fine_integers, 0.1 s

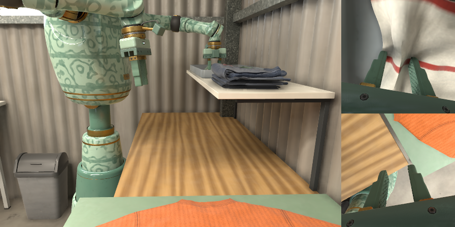R 343 -352 1147, 14 -1 -99, -4 -100 1, 32. L 505 282 1129, 3 0 -100, 97 26 3, 36. Base. Camera 606 -1060 1229, -23 94 -23, 97 24 0
34307,-35160,114695,31234,-598,2197,3178,50469,28239,112904,18944,24719,275,3570,0,0,0

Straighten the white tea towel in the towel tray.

34346,-35129,114695,31231,-597,2191,3178,50155,28244,112560,18812,24542,693,3579,2,0,3
